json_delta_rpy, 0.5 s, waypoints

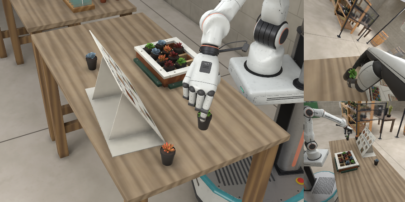R 441 412 115, 2 1 -100, 41 91 2, 27, tips 21 32 176, 22 97 178, 9 63 94, -14 59 84, -30 57 76. Base. Camera 761 1387 914, -11 -79 -60, -99 13 1

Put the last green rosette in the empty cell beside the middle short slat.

{"arm": {"position": {"x": -14.0, "y": -181.6, "z": 49.5}, "rotation": {"roll": -0.3, "pitch": 0.3, "yaw": 0.0}, "grip": 0.09, "thumb": {"thumb_x": 0.1, "thumb_y": 5.1, "thumb_z": -0.8}, "index": {"index_x": 0.7, "index_y": -6.0, "index_z": -1.1}, "middle": {"middle_x": 0.0, "middle_y": 0.0, "middle_z": 0.3}, "ring": {"ring_x": -0.3, "ring_y": -0.2, "ring_z": 0.1}, "little": {"little_x": 0.7, "little_y": -0.4, "little_z": 0.6}}, "base": {"forward": -0.1, "left": -0.1, "turn_left": 0.0}}
